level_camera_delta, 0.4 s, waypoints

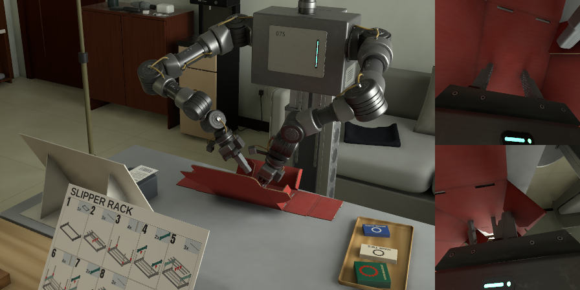R 110 877 1857, 59 78 -21, 33 0 94, 0. L 144 907 1751, -37 91 18, 44 0 90, 60. Base. Camera 1684, 0 39 92, 100 -1 0

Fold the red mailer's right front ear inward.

R501480500500497500501 L500511500500500499501 B500500500
